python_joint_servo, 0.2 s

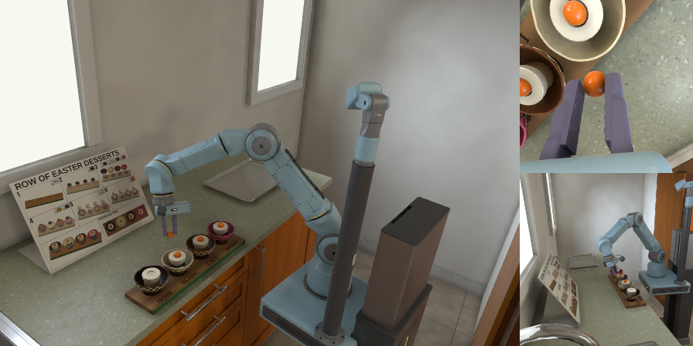R joints -27 35 12 84 -12 83 38, 467 356 132, -30 17 -94, 49 87 0, 20. Torso joints 511. Base. Camera -422 1034 884, 56 -71 -43, -76 -64 7
arm.servo_j([-0.480, 0.617, 0.204, 1.459, -0.201, 1.456, 0.657])
arm.gripper.move(0.020)
torso.move(0.511)
base.move(0.000, 0.000, 0.000)

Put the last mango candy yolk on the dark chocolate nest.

arm.servo_j([-0.574, 0.634, 0.208, 1.435, -0.190, 1.424, 0.752])
